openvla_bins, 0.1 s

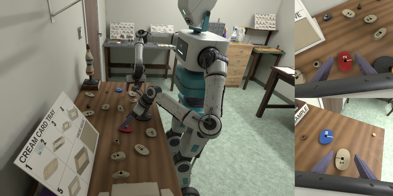R -112 -70 1388, -22 46 86, 95 -10 29, 77. L -120 132 1007, -59 62 51, 26 -45 85, 77. Base. Camera 667, 7 -87 -48

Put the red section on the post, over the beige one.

128 133 130 128 128 128 154 128 128 128 128 128 128 154 128 128 128
